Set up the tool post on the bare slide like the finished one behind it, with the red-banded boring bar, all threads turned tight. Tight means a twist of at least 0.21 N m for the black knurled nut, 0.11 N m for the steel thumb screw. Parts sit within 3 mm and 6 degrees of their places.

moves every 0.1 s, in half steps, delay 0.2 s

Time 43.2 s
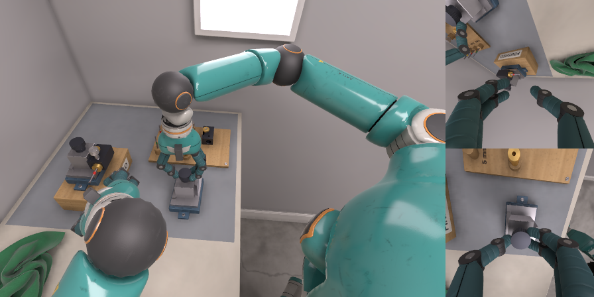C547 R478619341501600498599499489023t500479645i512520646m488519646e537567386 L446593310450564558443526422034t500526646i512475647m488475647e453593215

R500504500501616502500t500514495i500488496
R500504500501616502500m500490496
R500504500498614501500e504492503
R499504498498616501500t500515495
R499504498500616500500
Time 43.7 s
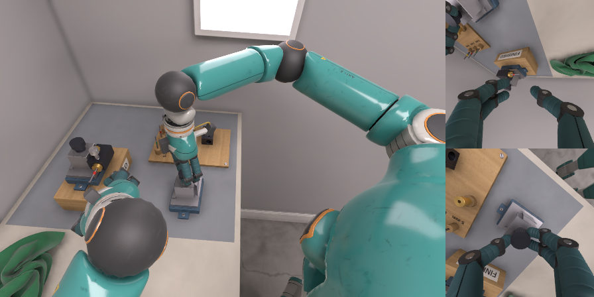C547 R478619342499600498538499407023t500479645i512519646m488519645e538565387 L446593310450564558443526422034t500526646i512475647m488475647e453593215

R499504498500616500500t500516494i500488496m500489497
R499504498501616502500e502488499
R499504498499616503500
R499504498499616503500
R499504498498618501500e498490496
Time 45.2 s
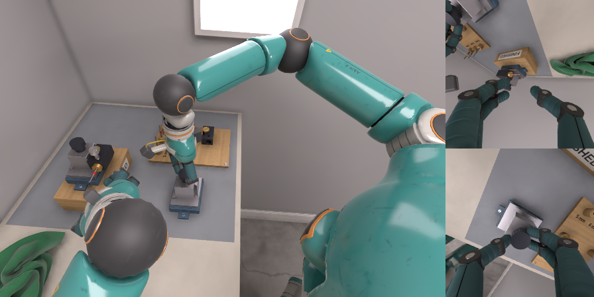C547 R478620341501600501471499596023t500479645i512520646m488519646e538557384 L446593310450564558443526422034t500526646i512475647m488475647e453593215

R497504499500608500500m500491497
R500502500500568500500
R500502500500526500500
hold
hold
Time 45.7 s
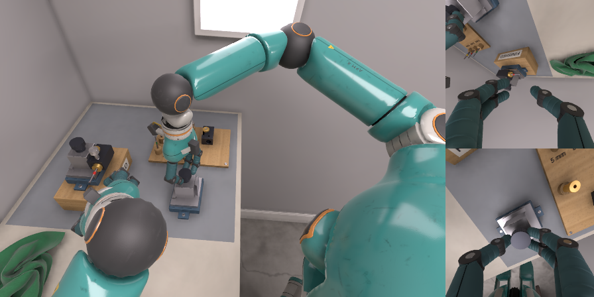C547 R478620341502600500552499586023t500479645i512520646m488519646e538555384 L446593310450564558443526422034t500526646i512475647m488475647e453593215

R500504500t500509497i500492498m500493498
Rt500503499i500497499m500498499
Rt500499500i500501500m500501500
Rt500498500i500502500m500502500
Rt500497500i500503500m500503500
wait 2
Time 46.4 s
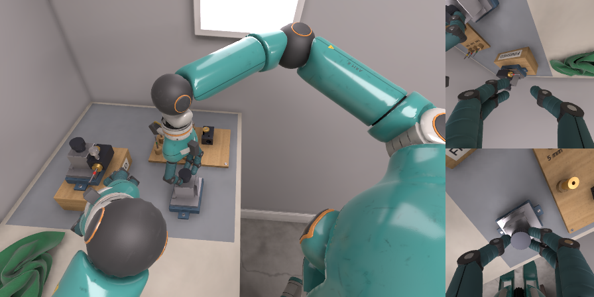C547 R478620341502600500552499585028t500477645i512522646m488521646e538555384 L446593310450564558443526422034t500526646i512475647m488475647e453593215

Ri500501500m500502500
R500500500500492500500t500499500i500501500
R500500500500452500500i500501500
R501500497500408500500i500501500e498506501
R501500497500388500500t500499500m500501500
R502498499500386500500
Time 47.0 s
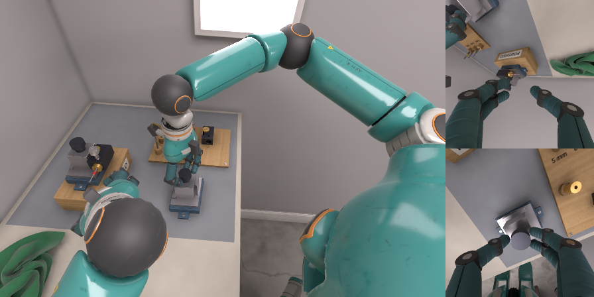C547 R478620341502600501519499598032t500475645i512524646m488524646e538556384 L446593310450564558443526422034t500526646i512475647m488475647e453593215

R503498501499384498500
R503500501501384497500e502508504
R500500500502384499500
R500500500500384500500
R501502502499384498500e504510507
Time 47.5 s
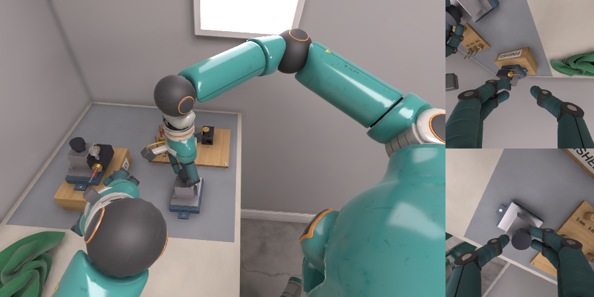C547 R479620341500600502429499571033t500474645i512525646m488525646e538559385 L446593310450564558443526422034t500526646i512475647m488475647e453593215

R502500504501384497500
R501500502502384499500
R501500502500386500500e503508505
R499500503499386498500
R499500503499384498500
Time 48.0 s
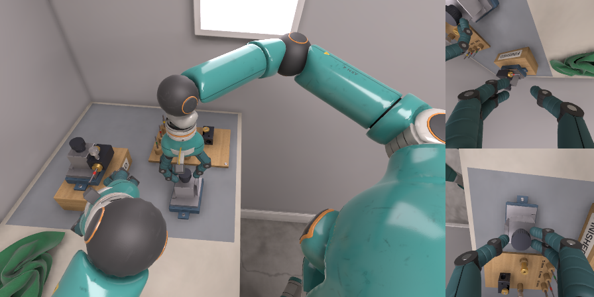C547 R479620341498600501408498460033t500474645i512525646m488525646e539562387 L446593310450564558443526422034t500526646i512475647m488475647e453593215

R498502501500384500500e502510504
R498502501502384499500
R498500501502384499500
R498500501499384498500
R498500501499384498500e496504497
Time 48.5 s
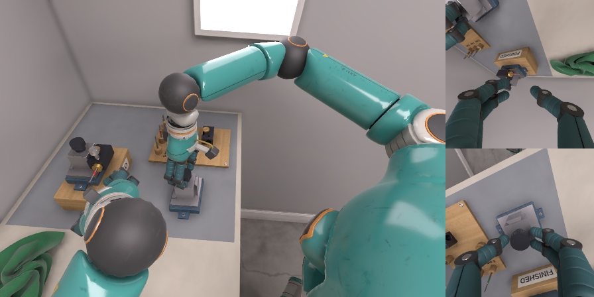C547 R478620341498600499493498400033t500474645i512525646m488525646e539565387 L446593310450564558443526422034t500526646i512475647m488475647e453593215

R497500499502386499500
R498500496500384500500
R499502498499384498500
R500500500500384500500e495502496
R499500498500384500500
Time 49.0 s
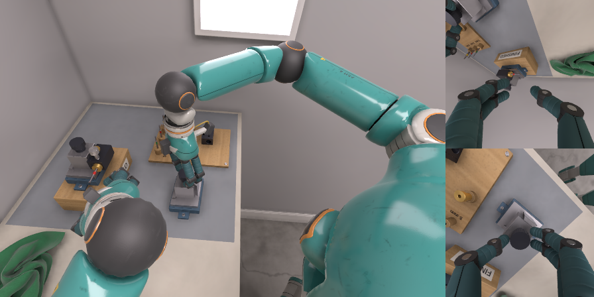C547 R478620341500600497579498438033t500474645i512525646m488525646e538568387 L446593310450564558443526422034t500526646i512475647m488475647e453593215

R499500498500384500500
R499502498500392500500
R499500498500434500500
R500500500502476499500
hold
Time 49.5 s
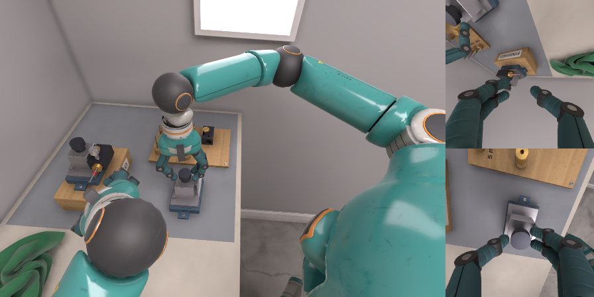C547 R478620341501600498594499535033t500474645i512525646m488525646e537569386 L446593310450564558443526422034t500526646i512475647m488475647e453593215

hold
Rt500503500i500496500m500497500
Rm500496500
Rt500503500i500496500
Rt500503500i500497500m500496500
Rm500499500
